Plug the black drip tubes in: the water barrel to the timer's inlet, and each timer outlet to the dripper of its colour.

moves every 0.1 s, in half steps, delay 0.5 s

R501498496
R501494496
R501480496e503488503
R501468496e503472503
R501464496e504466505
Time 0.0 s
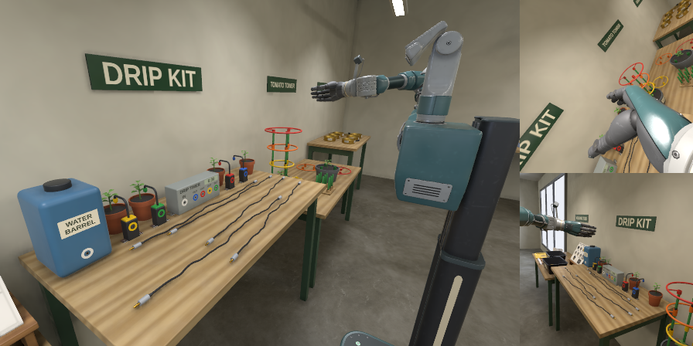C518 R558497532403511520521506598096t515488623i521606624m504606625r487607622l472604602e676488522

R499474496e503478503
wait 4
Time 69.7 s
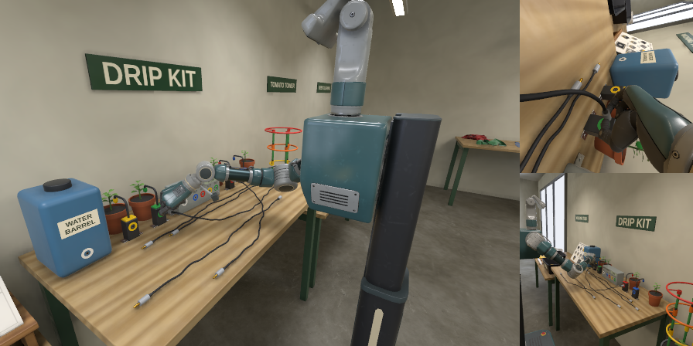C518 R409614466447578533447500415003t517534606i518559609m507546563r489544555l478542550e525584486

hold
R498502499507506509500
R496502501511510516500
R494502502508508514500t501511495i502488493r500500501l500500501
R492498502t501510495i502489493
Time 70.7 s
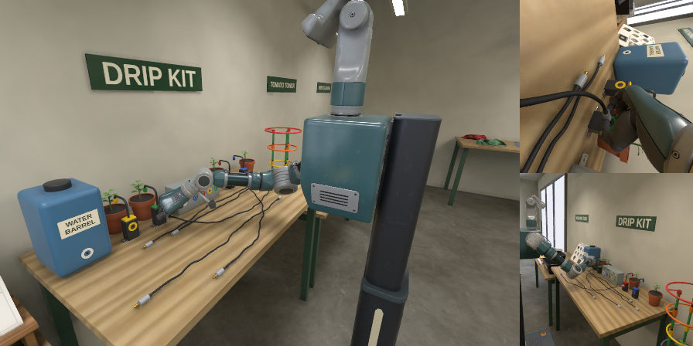C518 R406617468444573539443499418003t517534606i518559609m507546563r489543556l478542551e526586483

R499500502502500501500
R498500501t502512495i503487493
Rt502514493i503485491
Rt502516492i503483489
R499500498t502518491i500482488
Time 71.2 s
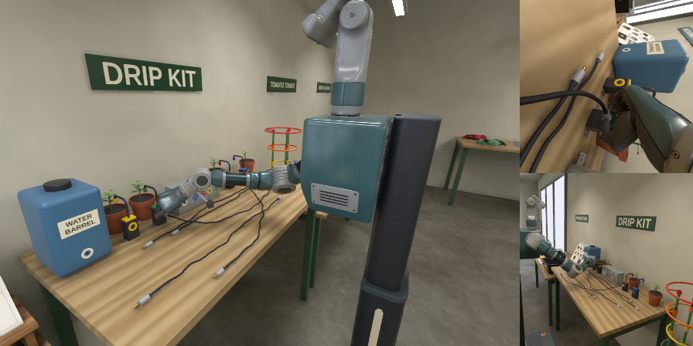C518 R404617469443573539443499418003t517534605i518558609m507546563r489544556l478542551e524585483

Rt503519489i503480486
Rt504520489
Rt504523486i505477483m500499500
R496498501504500505500t504526483i506475480
R495498504507500510500
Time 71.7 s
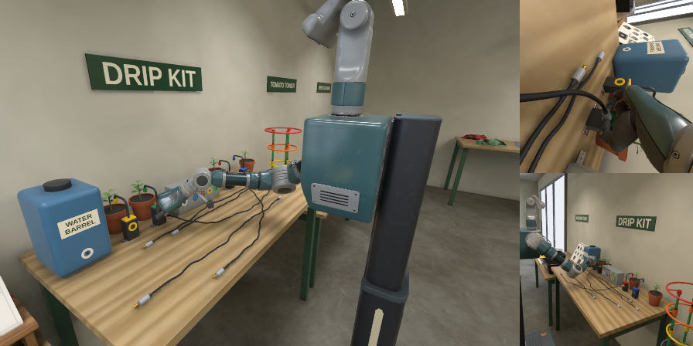C518 R404617469443572539443500418002t517535605i518558608m507546563r489544556l478542551e524585483

R495496504508500514500
R493496504508500514500i506474480
R491494507508500512500
R490494509507500509500
hold
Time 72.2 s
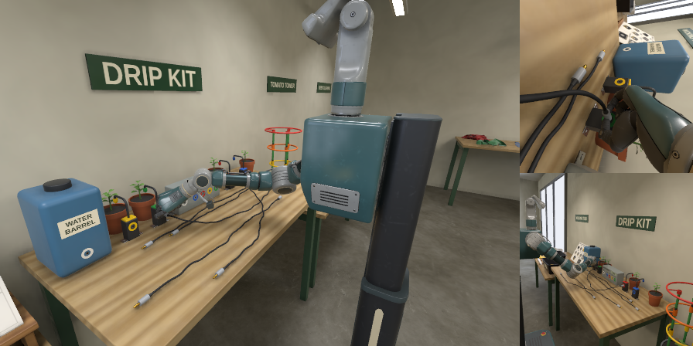C518 R404617470441570541443499418001t517535605i519558608m507545563r489544556l478542551e525586483

hold
R499496502t503520488i504479486
R503498497500500500500t501507496i501492496
R512500490500494492500t500499500i500499500
R520500484499486482500t500499500i500501500
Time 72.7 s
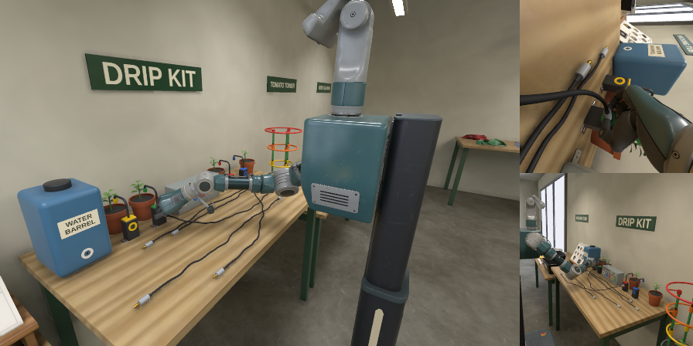C518 R403617470435562544443499418001t517535605i519558608m507545563r489544556l478542551e527588483

R527502478499482475500t501498500i501500499
R527500476500484477500t500497500i500501499
R516498483498490486500t500497499i500502499
R506498492498496494500t500497499
R501500498
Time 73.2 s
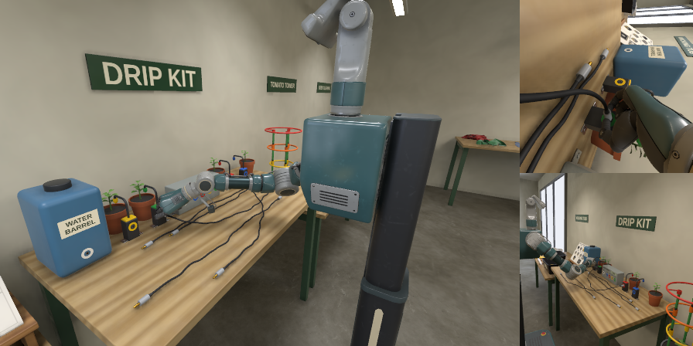C518 R405617469437566541447502415003t517534606i518560609m507545563r489544556l478542551e527586484

Rt500500501i499502500m500499503r500499502l500499501
Rt500501501m500499507r501497504l501498505
Rm500498507r500499503l501499503
Rt500502501i500497500m499500508r500498508l501498507
R501496498t501504501i501495500l501499505
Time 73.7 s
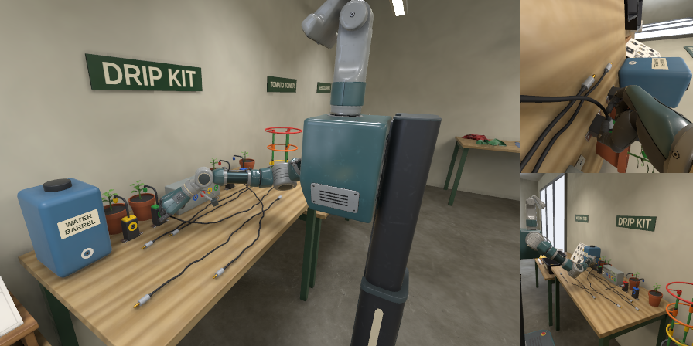C518 R408618466442573536454507411009t517530605i518562608m507545563r489544556l478542551e525583487

R501494498i501495500
Rt500499500i500499500
R499496496t500502498i500498498r500500499
Rt500507496i501493496m501500497r500500497l500500498
R498498499t501514493i502488493l501500497
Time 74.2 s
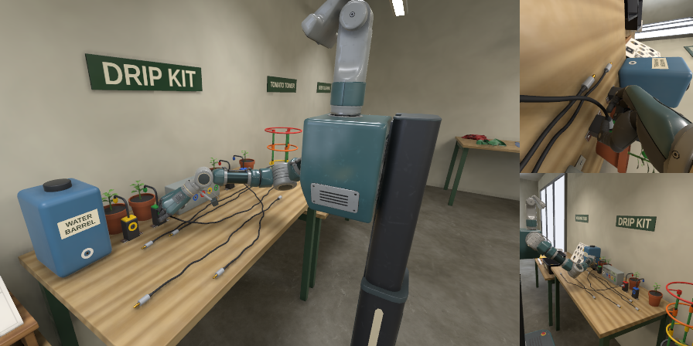C518 R408618466442573536454507411005t517532607i518561608m506543573r490540565l478539559e525583487

R496500501i502488493m500500497r500500497
R492498502t501514493i503487493m500500497r500500497l501501497
R491498507491500505500m500500497r500500497
R488498510480500510500m500500497r500500497l500500498
R489494511471500516500t499509496i499492496m500500497r500501497l500500498
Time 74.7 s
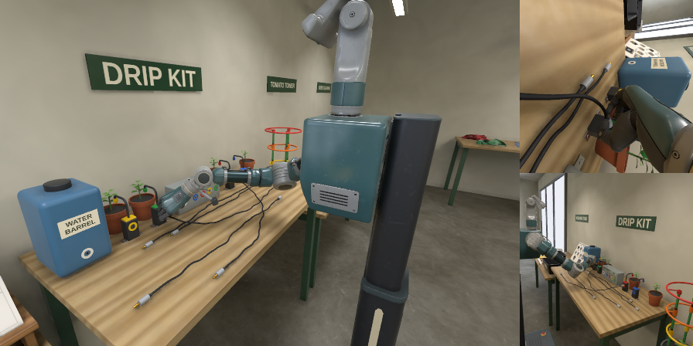C518 R408617466442573536454507411003t518533606i518559607m507544571r490540564l479539558e525583487

R489490511469500517500m500500497l500500498
R485492514467500517500t499508497m500500497r500501498l500501498
R483494513471502516500i496494497r500501498l500501498
R482492511491502507500t498506498i496495498m500501498
R484488509515502496500t498503499i496496499r500501499l500501499
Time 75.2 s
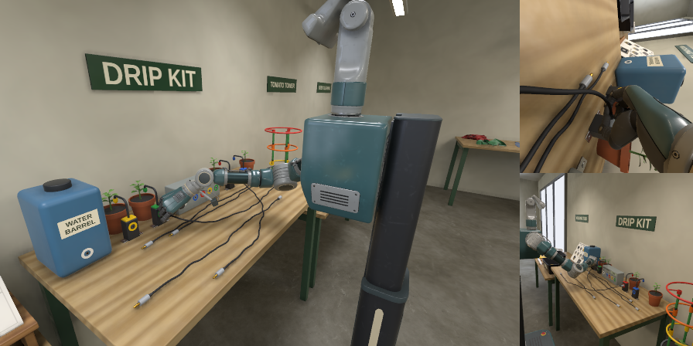C518 R407618467438574527455494411000t521541602i523552604m506544567r490540559l479540554e527584486

R482484511530502488500t499501501i498497500m500501499
R487484506531502485500t499501500r499501499
R493482506522502490500t499501500i500498499m500500501
R495482504510500497500t499500500i500499499m500500503r500500501l501500501
Rm500499504r500500503l501499502
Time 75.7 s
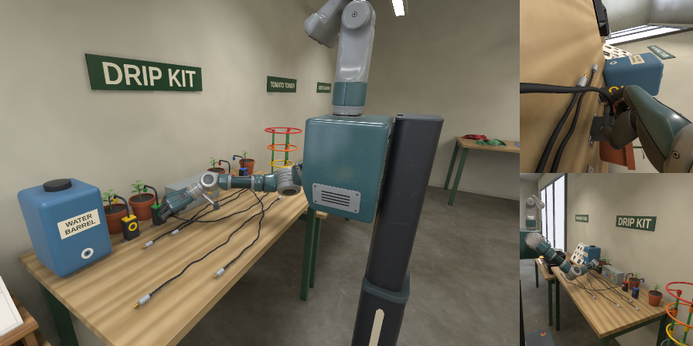C518 R406618468433572518456480413000t519541604i521552607m506545563r490542557l478541551e528587485

R495484504i500499499m500499504r500499504l501499503
Rt499500500i500499499m500500502r500500502l500500501
R500492500t498497501i499502500m500500502r500500502l501499502
R503496497t499492502i499508500m500500507r500498503l501498503
R507490494t499490500i498511499m500500506r500498504l500499503
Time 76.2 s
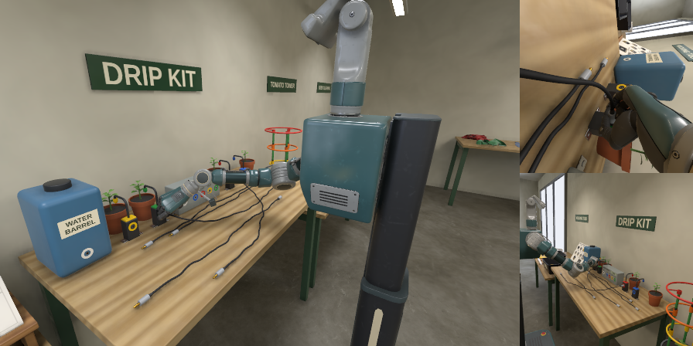C518 R405618469439574529455497411000t519540605i519553608m506545564r490542557l479541552e524583486

R507480494t500492500i499510498m500500505r500500502
R510470493502500499500i499506499m500499504r500500502l500500502
R514464492503500497500t500498500i500502500m500500504r500500502l501499502
R516460491r500500502l500500502
R519460493503500497500i500499500r500500502l500500502
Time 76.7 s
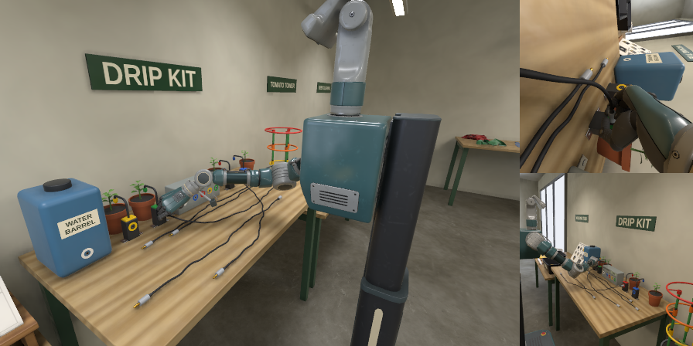C518 R406618469438573529455497411005t518533607i518561608m506544570r490540562l479539556e525583487

R515466494
R510476493502500499500
R507488496
R503492497
hold
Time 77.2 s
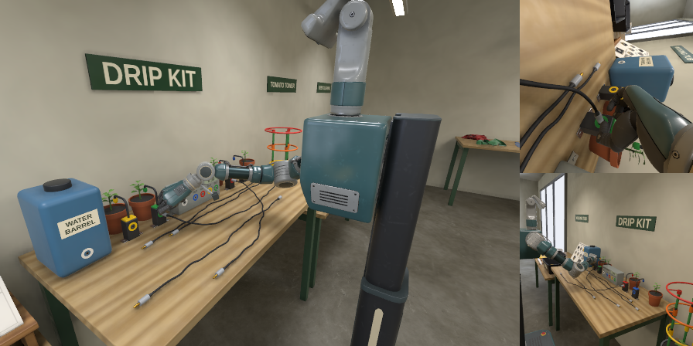C518 R409609467439573530455499411012t518528606i518566607m506544575r490540565l478539559e527581490

R501498496
hold
hold
R498512494504500499500t500501500i500499500
R494526493508500498500t500506498i501495498m500500498r500500498l501500498
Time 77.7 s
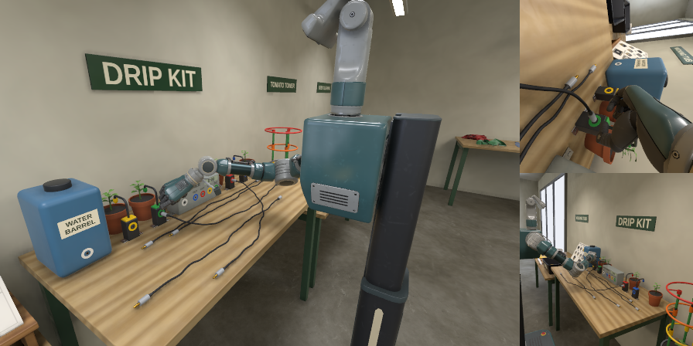C518 R411606467439573531455500411012t518528606i517566607m506544575r490540566l478539560e528580491

R491540490509500495500t500502500i500498500m500500499r500500499l501500500
R490544493509500495500t500506498i501494498m500500498r500500498l500500498
R494540493t500499500i500499500m500500501r500500501l500500501
R499530496504500499500t500498501i500502501
R501518498
Rt500497501
R499502498t500499501
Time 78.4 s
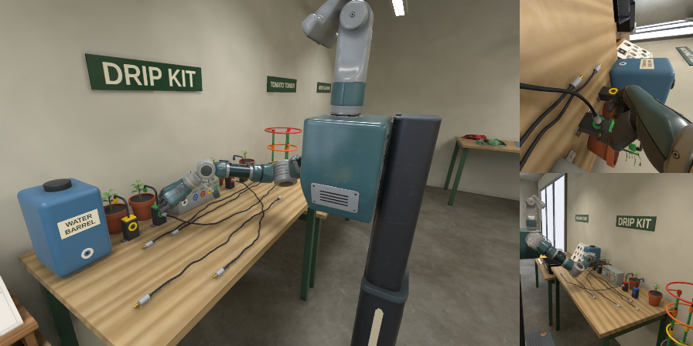C518 R409612466441573534455505411007t518532605i518563607m507544573r490540565l479539559e525581489

hold
hold
hold
R501496498t500505499i500495500
R500494500
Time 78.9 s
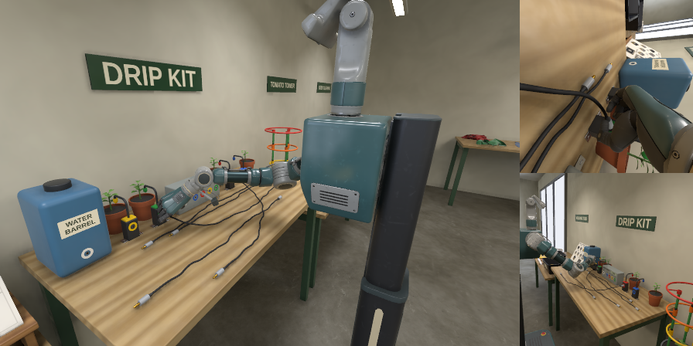C518 R409618466442573536455507411009t518530606i518564607m507544574r490540566l479539560e525582487

R500494500
Rt499498500i500498500
Rt500501499i501498499m500500499r500500499l500500499
R499498498t500506497i501493497m500500497r500500497l500500497
R496498501t501511495i502490495l501500497
R492498502498500501500m500500497r500500497
R491498507489500505500t501512494i502489494m500500497r500500497l501501497
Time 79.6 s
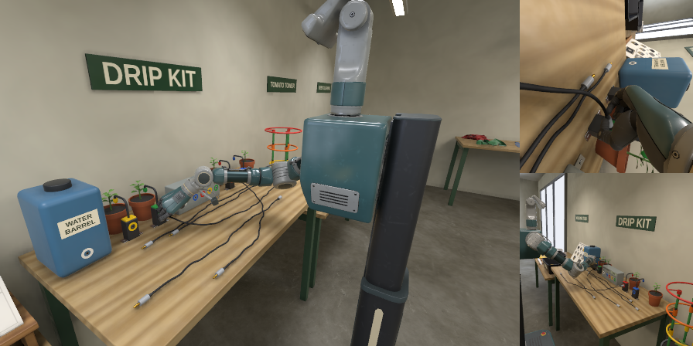C518 R408617466442573536455507411003t518534606i518560608m507544574r490540566l479539560e525582487

R490494509480500512500i501491494m500500497
R489492511473502516500t500510496i502491495m500500497r500500497l500500498
R487490514469502517500m500500497r500500497l500500498
R486488516468502519500m500500497l500500498
R483488519472502518500i501492498m500500497r500501498l500501498
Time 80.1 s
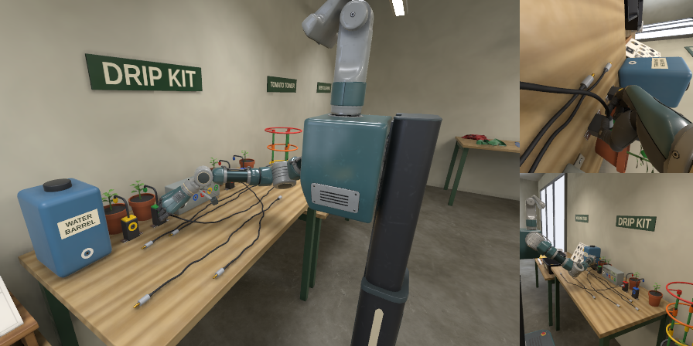C518 R408618467442574535455506411000t519538604i519555606m507544570r490540563l479539557e525582487

R481488520491502507500
R480490518515502494500t499507497i501493498m500501498r500501499l500501499
R478490517530502488500t498506498i499494499r499501499l500501499
R478490519534502486500t498505499i499495500m500501499e464458514
R477488523523504492500t498504499i500496500r500501499l500501499e472466510
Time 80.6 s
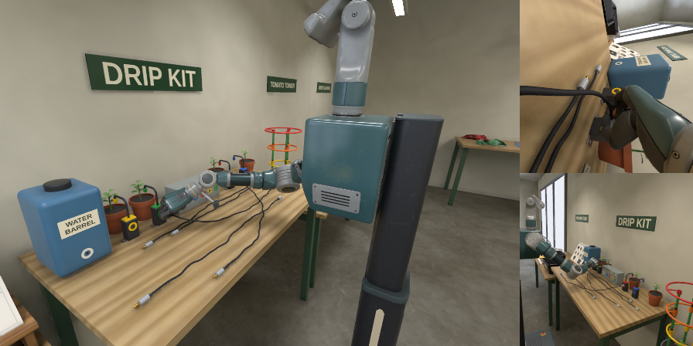C518 R407618466433572516456478413000t520541603i520552604m507544566r490540558l479540553e530587485

Ri500497500r500501499
Rt498503499i500497500r500502499
R486484510t498503499i500496499
R497484505500500500500t498502499i500497499
R504490499t498499500i500501500m500499503r500499502l500499501
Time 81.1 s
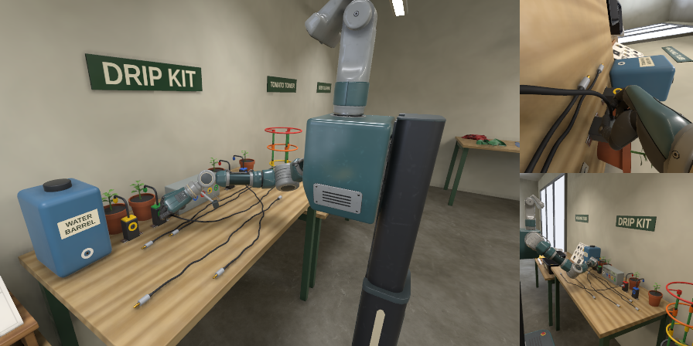C518 R407618466438573527456495411000t520540603i520551604m507545563r490541557l478541551e526582488

R509494495t498493501i499507500m500500504r500499504l501498505
R510490493t498489501i498512500m499499510r500496507l500499506
R510480493502500499500t499490502i499511500m500499506r500498507l501498507
R510470493t500494501i499507500m500500504r500499505
R512464492503500497500t500498500i500503500m500500502r500501503
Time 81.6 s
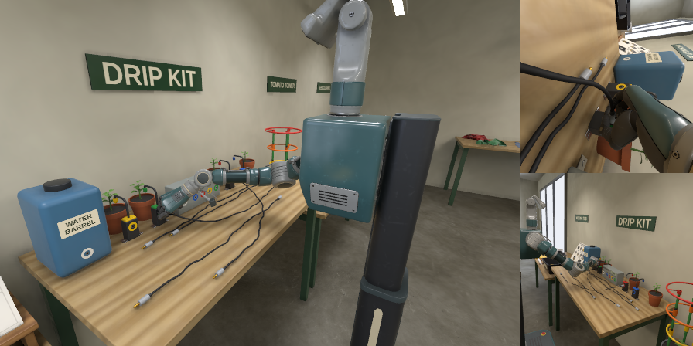C518 R405618469439574529455497411000t519540605i519553607m507545563r490543556l478542551e525581488

R514462492i500499500m500500504r500500502
R516460491
R515468494502500499500
R510474493
R507486494502500499500
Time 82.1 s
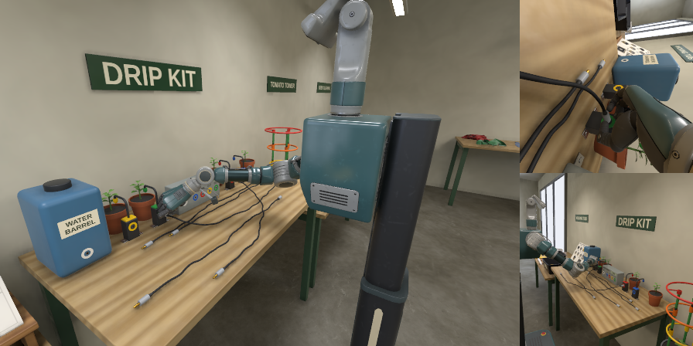C518 R407614468438573530454498411012t517528607i517567608m506544571r490540565l479539559e527580490

R503492497
hold
hold
hold
R496512495503500497500t500502499i500498499m500500499
